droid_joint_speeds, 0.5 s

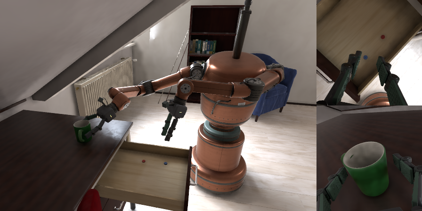R joints 14 68 22 80 -148 40 -148, 711 -798 211, 77 -54 -35, -57 -82 1, 110. L joints 109 -6 -66 57 75 -77 24, 630 -372 195, 17 -29 -94, -87 -50 0, 41. Torso joints 177. Camera 1453 -246 742, -89 -18 -42, -21 98 1

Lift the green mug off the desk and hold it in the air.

[0.00, 0.00, 0.00, 0.00, -0.01, -0.01, 0.00, 0.51, 0.00, 0.00, 0.00, 0.00, 0.00, 0.00, 0.00, 0.71, 0.000]
